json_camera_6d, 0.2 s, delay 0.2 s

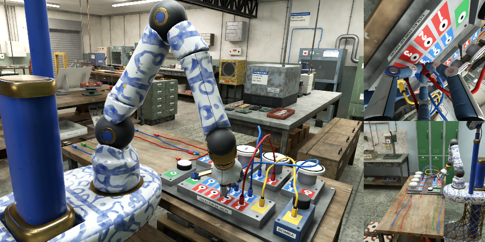R 149 205 832, 21 62 76, 32 -78 54, 9, tips 0 -14 143, 12 4 145, -11 4 145. Base. Camera 1363, 3 -96 -26
{"arm": {"position": [0.149, 0.205, 0.832], "rotation": [-0.923, -0.124, 0.364, 0.319, -0.776, 0.544], "gripper": 0.009, "thumb": [0.000, -0.014, 0.143], "index": [0.012, 0.004, 0.145], "middle": [-0.011, 0.004, 0.145]}, "base": [0.000, 0.000, 0.000]}

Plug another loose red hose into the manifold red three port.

{"arm": {"position": [0.149, 0.205, 0.832], "rotation": [-0.923, -0.125, 0.364, 0.320, -0.777, 0.543], "gripper": 0.008, "thumb": [0.000, 0.002, 0.135], "index": [-0.015, -0.008, 0.126], "middle": [0.015, -0.009, 0.126]}, "base": [0.000, 0.000, 0.000]}
